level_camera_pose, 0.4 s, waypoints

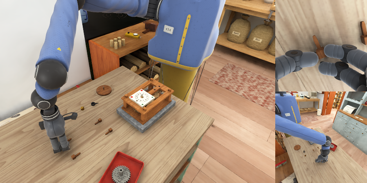R -293 670 424, 0 100 0, 37 0 -93, 4, tips 0 -16 158, 15 14 161, -15 7 158. Base. Camera 687, 2 65 76, 100 -4 0
R427668356500600500537500407004t500500500i500500500m500500500 B500500500

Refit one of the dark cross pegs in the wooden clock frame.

R442656368500600500537500407000t500506497i500493497m500499500
